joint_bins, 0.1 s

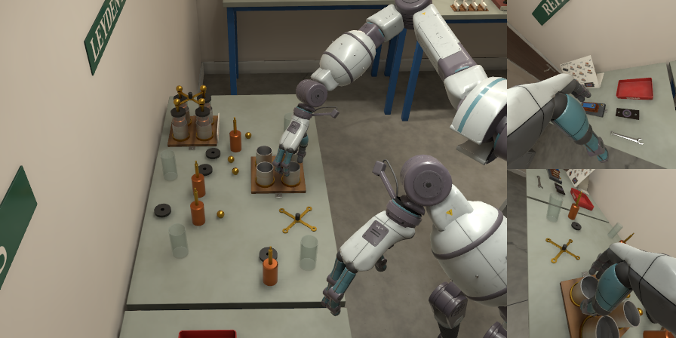R joints 87 123 -85 119 115 -26 -30, 383 -653 90, 0 0 -100, 98 18 0, 64, tips 21 16 153, 30 100 154, 6 100 155. L joints 112 16 -49 97 46 -113 55, 778 -31 401, 0 0 -100, -100 0 0, 119, tips 22 14 152, 30 -130 154, 6 -130 154. Torso joints 393. Base. Camera 1322 352 1243, -46 -60 -65, -79 62 -1

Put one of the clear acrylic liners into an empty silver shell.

135 132 127 125 136 118 117 132 128 128 128 128 128 128 128 128 128 128 128 128 128 128 128 128 255 128 128 128 128 128 128 128 128 128 128 128 128 128
